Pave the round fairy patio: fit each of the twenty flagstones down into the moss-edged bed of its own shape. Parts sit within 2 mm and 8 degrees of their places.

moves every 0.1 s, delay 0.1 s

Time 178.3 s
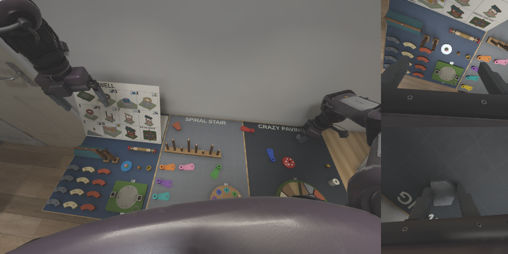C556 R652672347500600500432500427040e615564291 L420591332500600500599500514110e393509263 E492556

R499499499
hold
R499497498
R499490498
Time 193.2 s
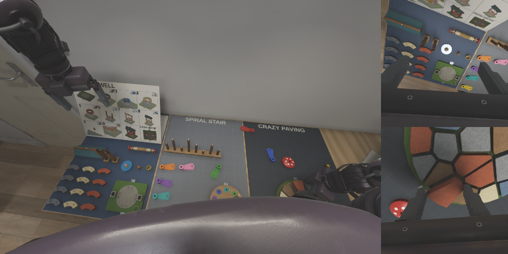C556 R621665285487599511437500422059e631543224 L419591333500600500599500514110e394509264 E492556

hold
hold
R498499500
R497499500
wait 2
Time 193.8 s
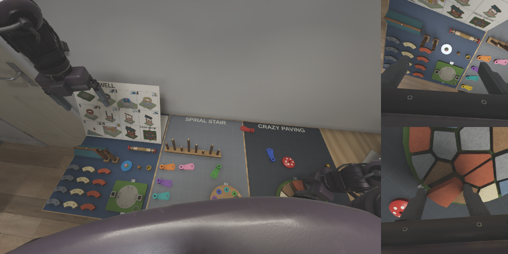C556 R621665285487598511437500422059e631543224 L419591333500600500599500514110e393509264 E492556

R499500500
R499504500
R499508499
R500508499
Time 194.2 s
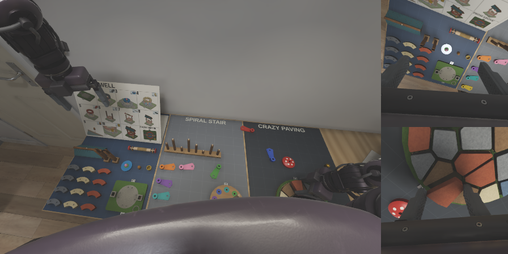C556 R621666286487598511437500422059e631544225 L420591333500600500599500514110e394509264 E492556

R500506499500500500510
R499503498500500500507
hold
hold
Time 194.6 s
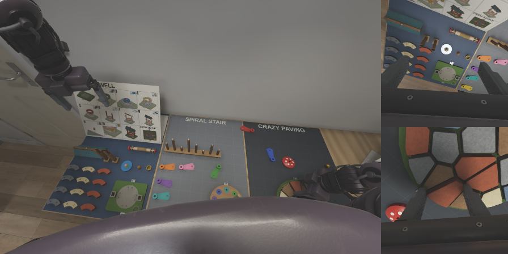C556 R621669286487598511437500422059e632544227 L419591333500600500599500514110e393509264 E492556

hold
hold
hold
hold
R500490500
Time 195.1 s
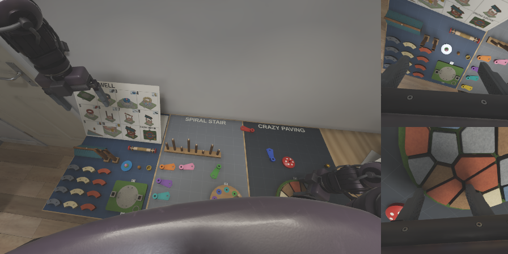C556 R621669285487598511437500422066e632544227 L420591333500600500599500514110e394509264 E492556

R500480499500500500525
R500473496499500499500
R501468493498500497500e493493480
R505465486497500496500
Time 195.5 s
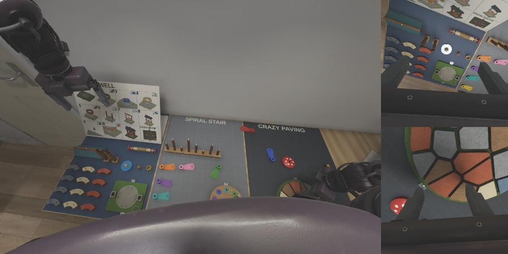C556 R621661285487599510437500422066e630542223 L419591333500600500599500514110e393509264 E492556

R509464479497500496500
R513467473497500497500
R515472468497500497500
R516479464497500497500e482485473
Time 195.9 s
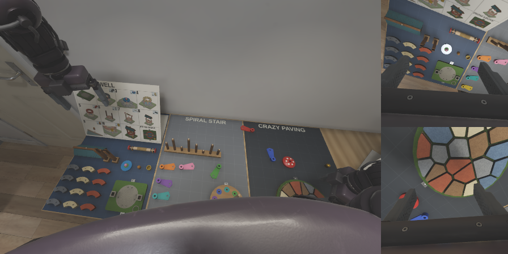C556 R625646277493600506437500422091e625535211 L420590333500600500599500514110e394509264 E492556

R517484462497500496500e482487476
R515490467497500496500e485487483
R512495474497500497500e490491490
R508498482
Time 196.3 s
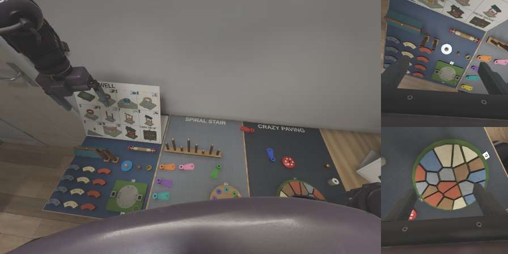C556 R632639262499600502437501422091e617529201 L420591333500600500599500514110e394509264 E492556

R505499489
R502500494
hold
hold
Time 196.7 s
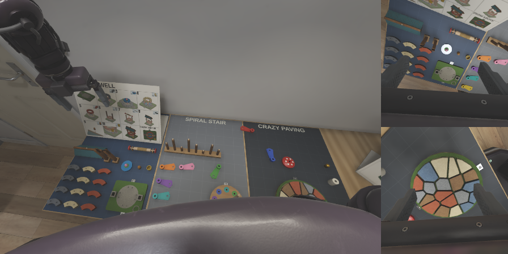C556 R635639257500600500437500422091e614527198 L419591333500600500599500514110e394509264 E492556

hold
hold
hold
R500499499
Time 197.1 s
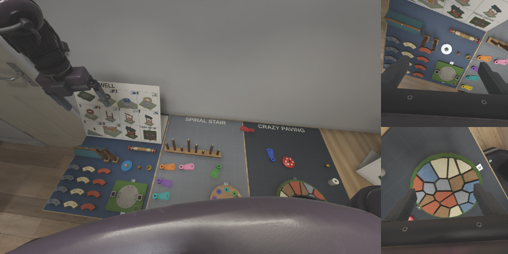C556 R635639257500600500437500422091e614527199 L419591333500600500599500514110e394509264 E492556

hold
hold
hold
hold
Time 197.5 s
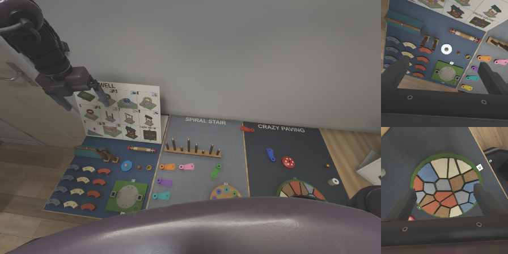C556 R635639257500600500437500422091e614527199 L419591333500600500599500514110e394509264 E492556

done
